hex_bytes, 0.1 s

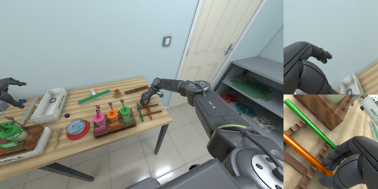R 31 576 505, -1 100 3, -96 0 -29, 17, tips 13 25 105, 20 54 105, 5 54 105, -9 34 56, -18 33 50. L -469 253 267, -18 85 49, 29 52 -80, 81, tips 13 8 104, 20 -87 105, 5 -87 106, -9 -34 55, -18 -33 50. Base. Head -20 43. Camera 600, 0 68 73, 100 0 0

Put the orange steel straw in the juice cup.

800800800800800800ECB800800800800800800800800800800800800800800800800800800800800800000800800800800800800800800800800800800800800800800800800800800
